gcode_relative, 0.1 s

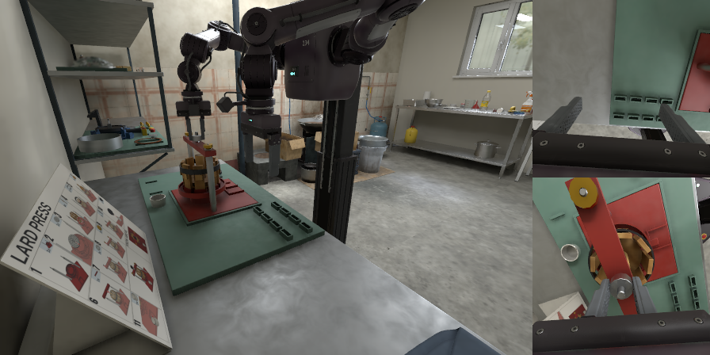R 555 -38 272, 0 0 -100, -97 26 0, 31. L 505 331 265, 0 0 -100, 0 -100 0, 110. Base. Camera 785 830 451, -48 -80 -36, -86 51 0

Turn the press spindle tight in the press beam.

T1 G91 G1 X0.0 Y0.0 Z0.0 A0.0 B0.0 C-12.8 S0.0
